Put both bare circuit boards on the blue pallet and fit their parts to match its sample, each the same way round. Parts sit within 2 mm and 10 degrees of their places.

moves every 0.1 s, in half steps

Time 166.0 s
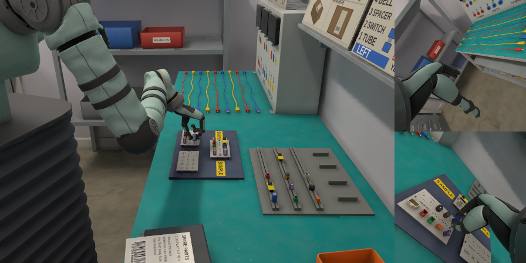C524 R497615496504600500600496497004t513527604i513549605m505537561e467577422 L411562572500600500462500408081t513510603i518411604m503411605e344556524

R499502497
hold
R498500499
R498500499
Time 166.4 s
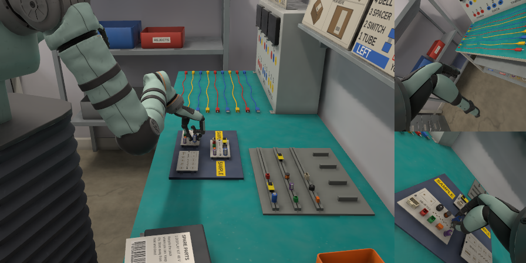C524 R497616496504600500600496498004t513527604i513549605m505537561e468577422 L411562572500600500462500408081t513510603i518411604m503411605e344556524

R498500499
hold
hold
hold
hold
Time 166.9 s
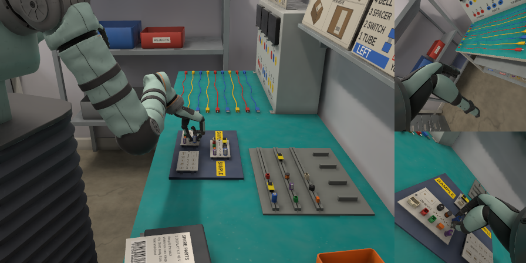C524 R497617496504600500600496498004t513527604i513549605m505537561e468577422 L411562572500600500462500408081t513510603i518411604m503411605e344556524

hold
hold
R498498499
R498500499
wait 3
